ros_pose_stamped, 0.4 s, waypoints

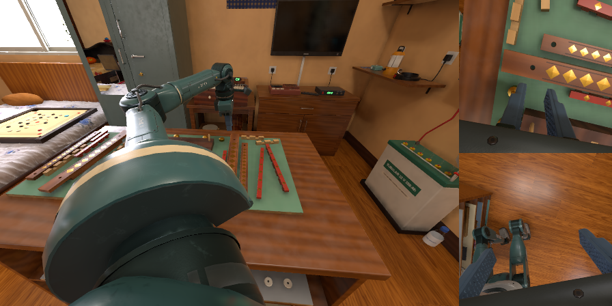R 350 -329 1142, 0 0 -100, 0 -100 0, 110. L 336 684 910, 15 3 -99, -48 -87 -9, 25. Base. Head 66 35. Camera 65 81 1231, 34 75 -57, 91 -41 0
right_pose: {position: {x: 0.3502, y: -0.3288, z: 1.1416}, orientation: {x: 1.000, y: 0.000, z: 0.000, w: 0.000}}
right_gripper: {position: 0.1100}
left_pose: {position: {x: 0.3365, y: 0.6842, z: 0.9098}, orientation: {x: -0.965, y: 0.251, z: -0.068, w: 0.031}}
left_gripper: {position: 0.0252}
base: {forward: 0.0000, left: 0.0000, turn_left: 0.000}
head: {pan: 1.149, tilt: 0.607}

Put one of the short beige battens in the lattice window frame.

left_pose: {position: {x: 0.4355, y: 0.6876, z: 0.8886}, orientation: {x: -0.962, y: 0.253, z: -0.095, w: 0.048}}
base: {forward: 0.0001, left: 0.0000, turn_left: 0.000}
